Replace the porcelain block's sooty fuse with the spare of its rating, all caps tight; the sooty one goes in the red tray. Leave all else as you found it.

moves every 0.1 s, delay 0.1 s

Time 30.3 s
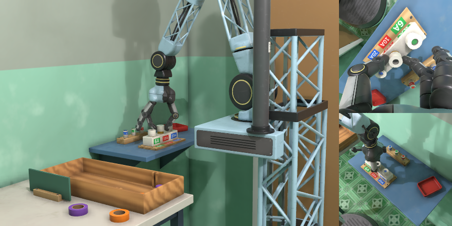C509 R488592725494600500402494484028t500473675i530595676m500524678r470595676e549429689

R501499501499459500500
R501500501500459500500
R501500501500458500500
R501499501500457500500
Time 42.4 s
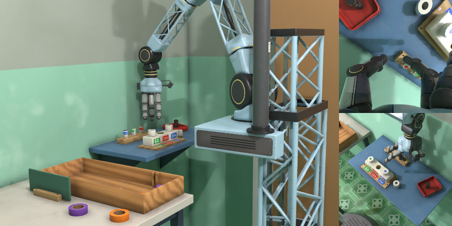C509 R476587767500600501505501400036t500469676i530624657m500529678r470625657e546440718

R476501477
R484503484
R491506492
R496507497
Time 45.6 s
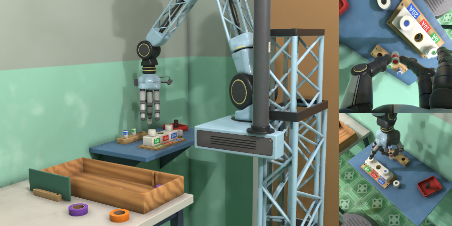C509 R478581740499600501505501400017t500479675i530604672m500519678r470602673e550432701

R525500466
R518504474i500495502r500499500
R512508482
R507510491i500495502
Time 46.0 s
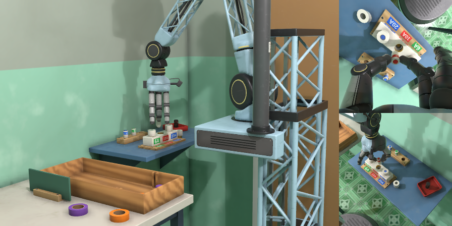C509 R487582727499600501505501400017t500479675i530598675m500519678r470598675e556428689

R503509497r500498501
hold
hold
hold
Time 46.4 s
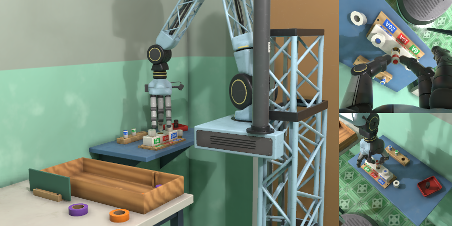C509 R488585725500600500505500400017t500479675i530595676m500519678r470596676e555428690

R500500500
hold
R500503500
R500506500
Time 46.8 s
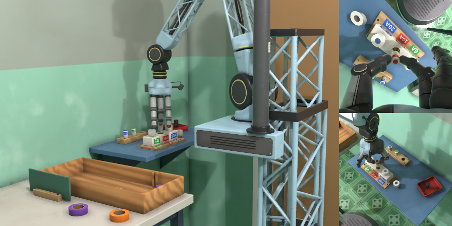C509 R488585725500600500505500400017t500479675i530595676m500519678r470596676e555428690

R500508500
R500509500
R500510500
R500512500
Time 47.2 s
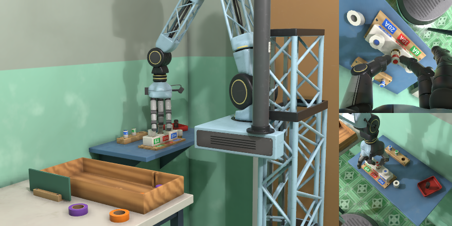C509 R488589725500600500505500400017t500479675i530594676m500519678r470596676e553429693

R500511500
R500510500
R500508500
R500506500
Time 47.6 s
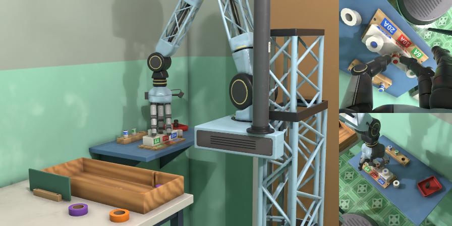C509 R488594725500600500505500400017t500479675i530594676m500519678r470596676e550430697

R500503500
hold
hold
Rt500504499m500493498
Rt500501500m500499500
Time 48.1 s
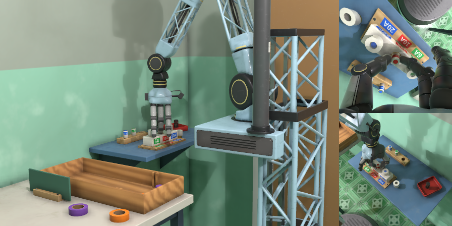C509 R488594725500600501505501400016t500479675i530594676m500519678r470596676e549431697

Rt500499500m500501500
hold
Rt500498500m500501500
Rt500498500m500501500
Rt500495500m500504500
Rt500494500m500505500
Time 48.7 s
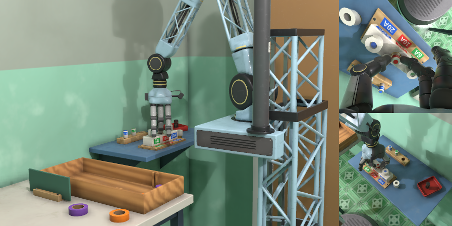C509 R488594725500600500505500400019t500478675i530594676m500521677r470596676e549431698

Rt500494501
Rt500495501m500504501
R501499500t500491501i500511494m500507501r500511494
R501493500t500487501i500517491m500512501r500517490
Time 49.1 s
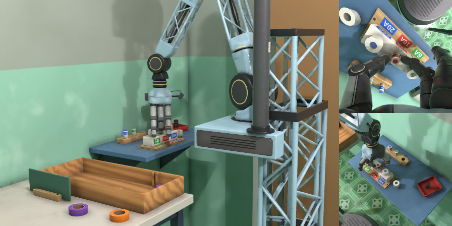C509 R488594725500600500505500400027t500474675i530595676m500524677r470596676e549431698

R501486501i500517490m500511501r500516490
R502479502t500495500i500515490m500505500r500516489
R506480509499498500500t500499500i500513491r500513490
R512486518499494500500t500501500i500510493m500499500r500510492
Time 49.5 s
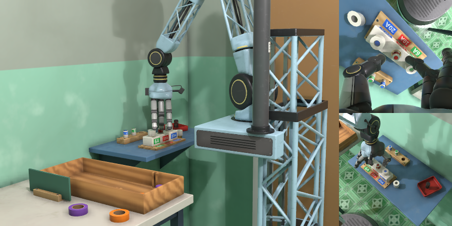C509 R489588726500600500505500400048t500463676i530616664m500535678r470617663e553429693

R518493529498491499500i500506495m500499500
R524497536498490499500
R527500539498489499500i500502498
R526500538498489499500
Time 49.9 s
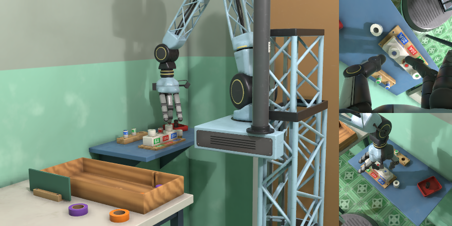C509 R498585739500600497519497402047t500464676i530622660m500534678r470624658e558428694

R523503534498490499500
R518508528499492499500
R513515519500494499500
R507520510500496499500i500503497
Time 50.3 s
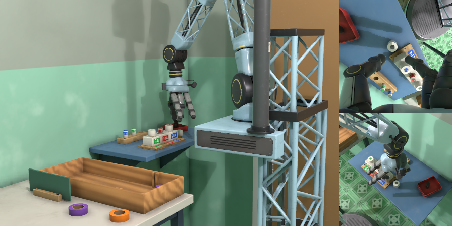C509 R507587752502600494533494406047t500464676i530622659m500534678r470624657e561431703

R503520504
R501515501
R500509500i500504496
hold
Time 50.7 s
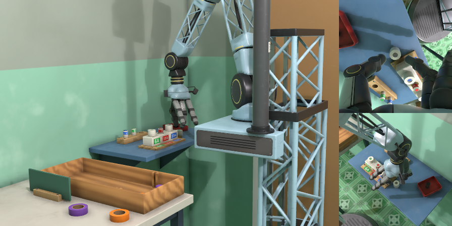C509 R508595754502600494535493407046t500464676i530622659m500534678r470624657e559434711

R500501500
hold
hold
R500506499t500503500i500503498m500497500
R501512498t500502500i500502498m500496499
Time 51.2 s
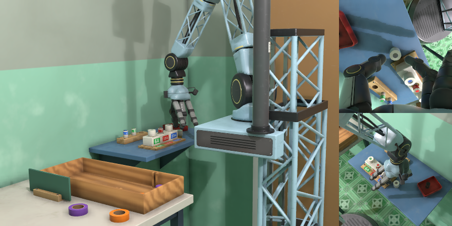C509 R508595754503600494535494407046t500464676i530622659m500534678r470624657e558434711

R501514499t500501500i500502498m500499500
R500512499t500501500i500501499m500498500
R499510500t500505499i500497503m500492498r500497503
R500508500t500502500i500501500m500498500r500501499
